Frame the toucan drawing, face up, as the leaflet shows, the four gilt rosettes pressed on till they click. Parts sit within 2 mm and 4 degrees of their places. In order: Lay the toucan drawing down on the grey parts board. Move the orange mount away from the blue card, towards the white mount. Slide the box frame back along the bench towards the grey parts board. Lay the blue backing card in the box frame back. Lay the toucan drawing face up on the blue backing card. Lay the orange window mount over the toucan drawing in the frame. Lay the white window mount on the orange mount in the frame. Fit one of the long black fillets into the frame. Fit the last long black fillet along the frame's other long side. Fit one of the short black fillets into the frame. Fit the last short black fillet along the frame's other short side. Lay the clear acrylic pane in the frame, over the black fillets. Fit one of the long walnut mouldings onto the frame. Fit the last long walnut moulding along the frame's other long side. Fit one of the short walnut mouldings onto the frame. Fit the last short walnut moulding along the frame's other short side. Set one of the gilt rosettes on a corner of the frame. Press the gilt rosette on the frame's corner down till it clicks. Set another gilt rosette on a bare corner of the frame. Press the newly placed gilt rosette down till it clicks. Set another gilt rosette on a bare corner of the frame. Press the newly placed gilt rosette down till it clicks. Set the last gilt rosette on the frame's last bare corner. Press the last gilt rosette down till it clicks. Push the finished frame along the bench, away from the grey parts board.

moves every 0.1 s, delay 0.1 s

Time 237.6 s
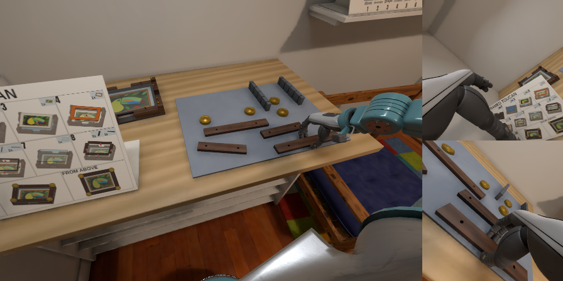C549 R579604347500600500473500596030t515524625i524569626m507570626e627529270 L423489271485595527544531416096t515512623i521394624m504394625e408473175 E472549

Rt500504499i499496499m499499499
Rt501511497i499494498m499497498
Rt502517496i499492498m499495498
Rt502517496i499491498m500494498
R500499500m500493498
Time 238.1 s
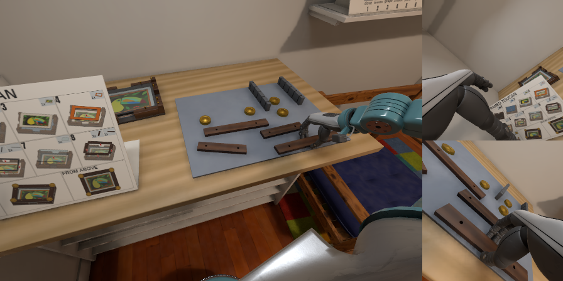C549 R579604347500600500473500596027t515525624i524567626m506568625e627529270 L423489271485595527544531416096t515512623i521394624m504394625e408473175 E472549

R500496500
R500490501
R500480501
R500472500
R500466499499501500500e501497490
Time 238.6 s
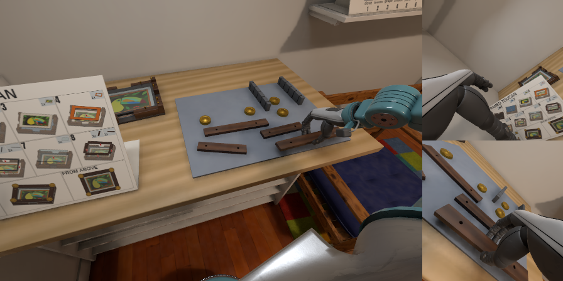C549 R579598347500600500473500596027t515525624i524567626m506568625e627528269 L423489271485595527544531416096t515512623i521394624m504394625e408473175 E472549

R500465500e502499490
R500472500
R500482500
R500492500
hold
